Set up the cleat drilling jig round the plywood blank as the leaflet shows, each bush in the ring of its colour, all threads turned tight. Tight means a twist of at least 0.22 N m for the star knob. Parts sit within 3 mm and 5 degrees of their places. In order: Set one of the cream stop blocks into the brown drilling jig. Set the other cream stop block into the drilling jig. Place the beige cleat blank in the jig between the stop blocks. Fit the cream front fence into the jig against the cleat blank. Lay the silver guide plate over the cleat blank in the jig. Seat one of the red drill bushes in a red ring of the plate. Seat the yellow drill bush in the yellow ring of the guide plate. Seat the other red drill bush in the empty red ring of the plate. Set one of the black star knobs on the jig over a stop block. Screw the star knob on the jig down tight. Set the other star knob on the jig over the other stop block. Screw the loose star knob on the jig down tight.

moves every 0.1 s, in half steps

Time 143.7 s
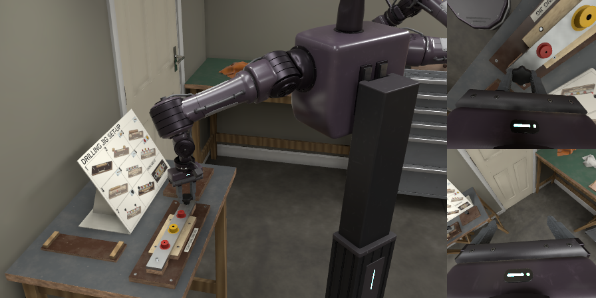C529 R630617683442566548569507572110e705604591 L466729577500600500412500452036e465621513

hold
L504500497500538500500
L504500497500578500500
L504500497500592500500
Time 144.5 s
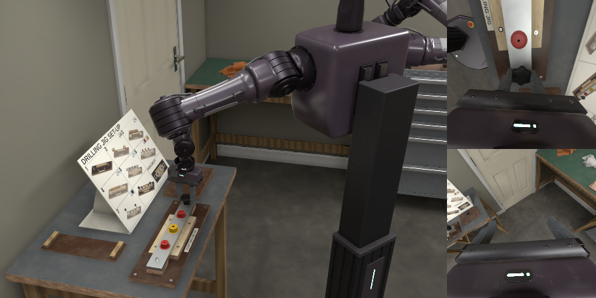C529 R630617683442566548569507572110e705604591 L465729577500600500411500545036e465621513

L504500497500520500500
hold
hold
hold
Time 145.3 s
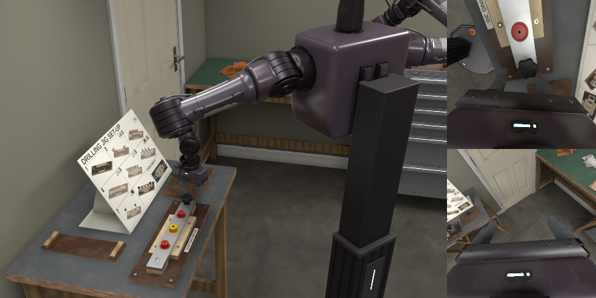C529 R630617683442566548569507572110e705604591 L470729579500600500415500552057e465622515

L558496472
L532498446
L503498435
L470500438
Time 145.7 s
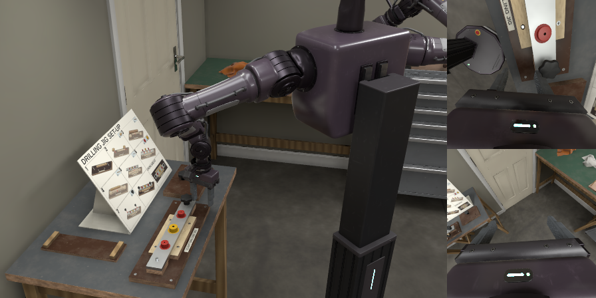C529 R631617683442566548569507572110e705604590 L479728571500600500415500553056e466618509

L447500458
L440500490
L443500522
L470500550
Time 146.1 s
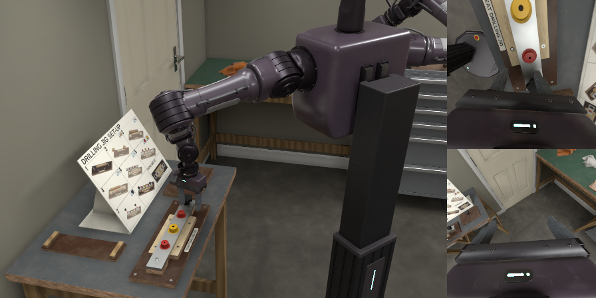C529 R630617683442566548569507572110e705604591 L468728567500600500415500552056e466615507

L499500565
L535498563
L556498544
L562496510
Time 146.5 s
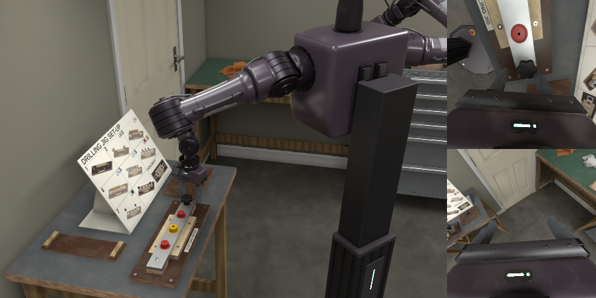C529 R629617683442566548569507572110e705604591 L469728579499600500415499552057e465623515

L561498474
L532498446
L501498435
L466500441
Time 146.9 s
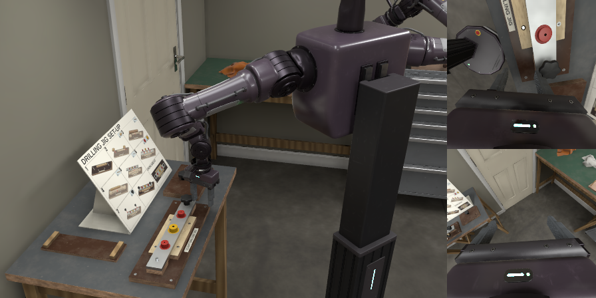C529 R631617683442566549569507572110e705604590 L479728571500600500415500553056e466618509

L447500460
L442500491
L445500523
L472500549
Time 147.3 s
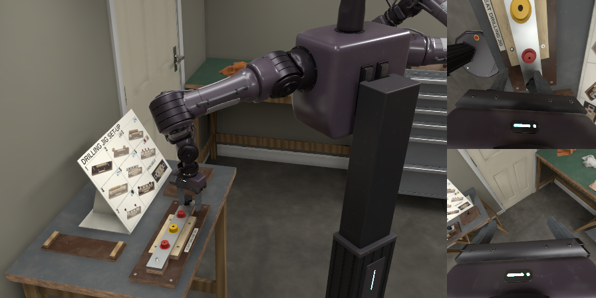C529 R630617683442566548569507572110e705604591 L468728567500600500415500552056e466616507

L500498565
L535498565e493534544
L556498544
L562496510
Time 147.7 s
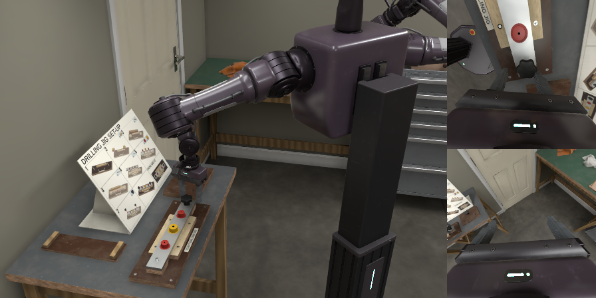C529 R629617683442566548569507572110e705604591 L469728579499600500415499552057e465622515

L561498474
L532498446
L503500435
L468500440
